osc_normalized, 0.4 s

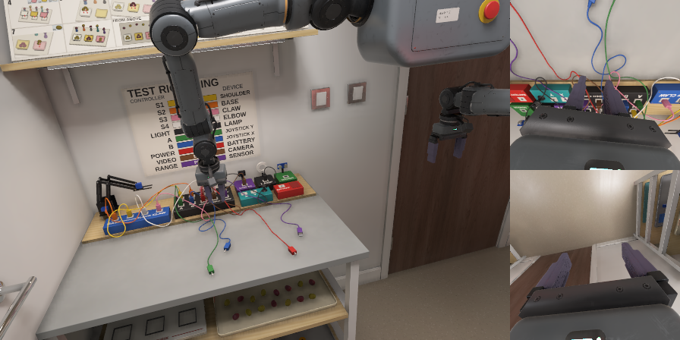R 175 -260 961, 0 0 -100, 0 100 0, 94. L 244 559 928, 20 -4 -98, 19 98 0, 34. Base. Camera -687 553 1431, 90 -13 -41, -19 -98 -10

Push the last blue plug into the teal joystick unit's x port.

[0.000, 0.000, 0.000, 0.000, 0.000, 0.000, -1.00, -0.252, -0.023, -0.110, 0.094, 0.406, -0.147, 0.28, 0.000, 0.000, 0.000]
